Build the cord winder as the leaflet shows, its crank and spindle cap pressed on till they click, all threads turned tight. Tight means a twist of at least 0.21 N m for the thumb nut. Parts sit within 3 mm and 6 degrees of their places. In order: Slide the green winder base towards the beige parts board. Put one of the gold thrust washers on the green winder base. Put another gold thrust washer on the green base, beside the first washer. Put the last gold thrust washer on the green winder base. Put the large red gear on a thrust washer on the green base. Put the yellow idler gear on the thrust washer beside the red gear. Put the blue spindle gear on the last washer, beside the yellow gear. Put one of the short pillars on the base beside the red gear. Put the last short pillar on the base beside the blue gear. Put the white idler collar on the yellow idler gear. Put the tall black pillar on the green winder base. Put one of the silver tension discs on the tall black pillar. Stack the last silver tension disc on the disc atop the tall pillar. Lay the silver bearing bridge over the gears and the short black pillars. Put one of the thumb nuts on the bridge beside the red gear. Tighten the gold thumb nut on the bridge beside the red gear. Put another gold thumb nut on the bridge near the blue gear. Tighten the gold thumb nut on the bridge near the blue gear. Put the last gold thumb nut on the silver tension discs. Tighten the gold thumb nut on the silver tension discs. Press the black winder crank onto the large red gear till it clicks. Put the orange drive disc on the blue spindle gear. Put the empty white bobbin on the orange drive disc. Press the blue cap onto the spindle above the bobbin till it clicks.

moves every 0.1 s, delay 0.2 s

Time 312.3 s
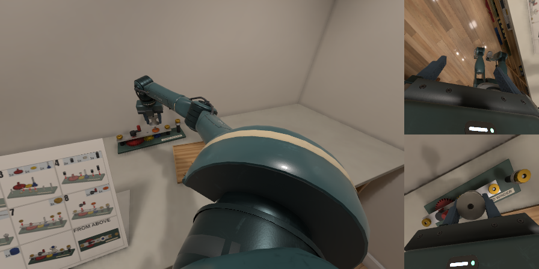C535 R443601426496595531599500515049e500557359 L407542193500600500542500591110e440498127 E434534

R500513500
R500507500
hold
R500501500
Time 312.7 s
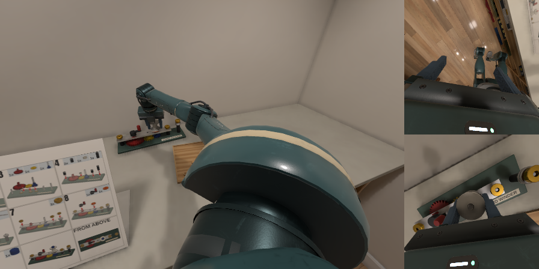C535 R443607426495595531599500515049e500559359 L407542193500600500542500591110e440498127 E434534

hold
hold
R500501500500500500510
R500501500500500500509
hold
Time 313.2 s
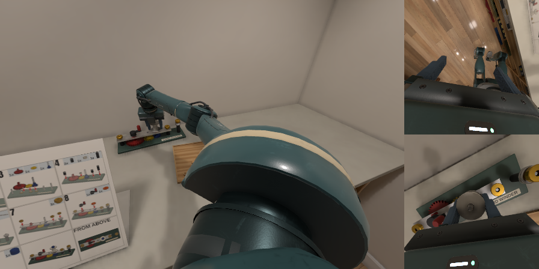C535 R443607426496595531599500515056e500559359 L407542193500600500542500591110e440498127 E434534

hold
R500494500
R500483500
R501472500
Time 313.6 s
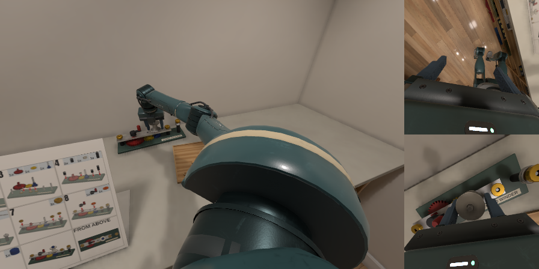C535 R443605426495595531599500515058e501559359 L407542193500600500542500591110e440498126 E434534

R504463499500499500500
R514465497500497500478
R529475494500493500500
R544489491500490500500
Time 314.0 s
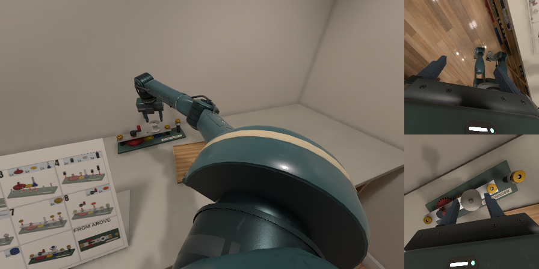C534 R446592425495595531599500517053e504554360 L407542193500600500542500591110e440498127 E434534

R555499488500488500500
R560504485500487500500
R561507483499486500500
R560510483499485500500
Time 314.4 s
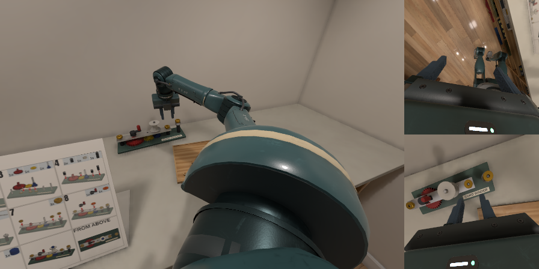C535 R468590419490595530594499534036e534551361 L407542193500600500542500591110e440498126 E434534

R560512484499486500500e557453475
R560513484499486500500e548455470
R561513484500486500500e542463467
R561512484500486500500e536473467
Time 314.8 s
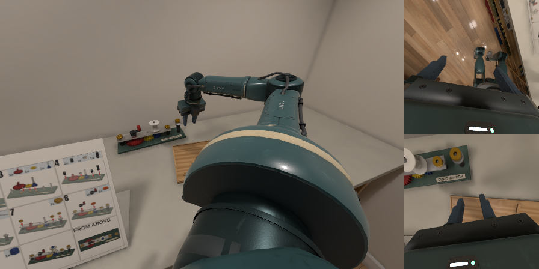C535 R499596411483595526583499556036e560531350 L407541193500600500542499591110e440498127 E434534

R561510484499486500500e532482467
R561509485499486500500e530489467
R562509485500486500500e528497468
R562508485500486500500e527503467
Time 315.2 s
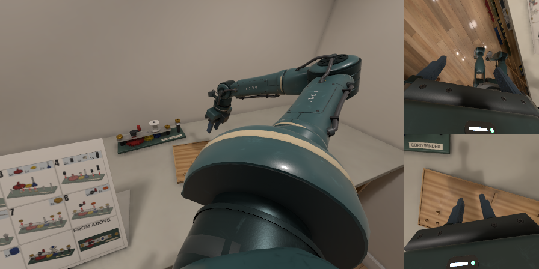C535 R522600404478595522572500570036e575522335 L407541193500600500542500591110e440498127 E434534

R562508485500485499500e524508469
R561508485500485499500e521511471
R562508485500486499500e519514472
R562508485500486499500
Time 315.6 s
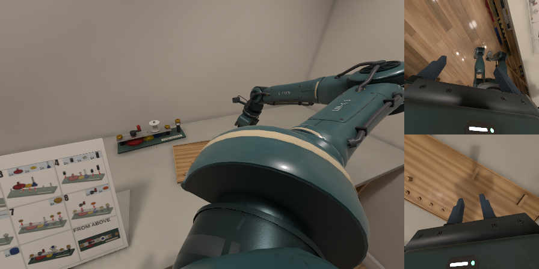C535 R550604396474595517555500584036e586526321 L407541193500600500542499591110e440498127 E434534

R563508484500486500500
R561508485500486500500
R560509485500486499500
R551510487500488499500
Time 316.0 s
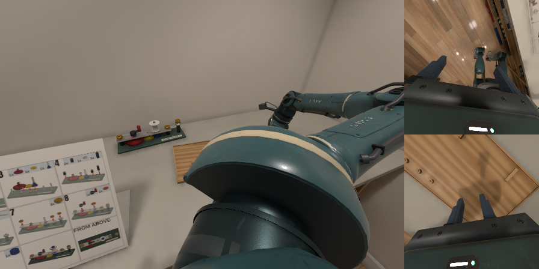C534 R577608388470595511536500593036e592533312 L407542193500600500542499591110e440498127 E434534

R538511490500492499500
R523510495500495499500e501514502
R509509499e500510501
R502506500500499500500
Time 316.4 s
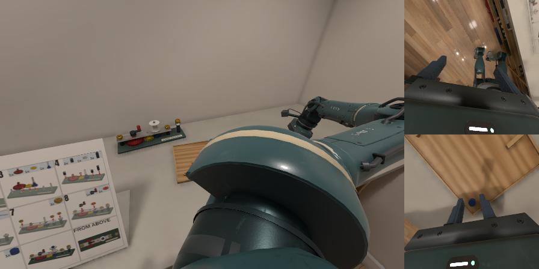C535 R595613383470595507523500597036e593540311 L407542193500600501542499591110e440498126 E434534

R500502500
hold
hold
R500500500
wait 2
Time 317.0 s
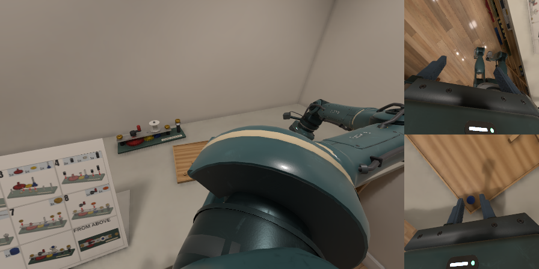C535 R595614383469595507522500597036e593540311 L407542193500600500542500591110e440498127 E434534

R500503499
R499507497
R499510497
R499512498500500500493
R500511499
R500507500500500500475
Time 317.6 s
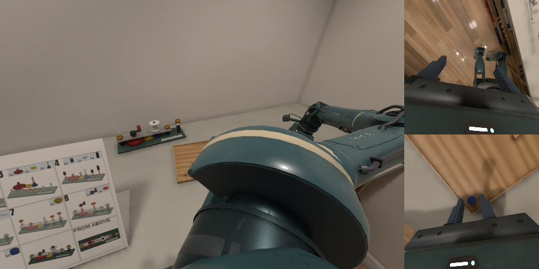C535 R595618382469595507522500597036e593542311 L407542193500600500542500591110e440498127 E434534

R500503500
hold
hold
R500500500
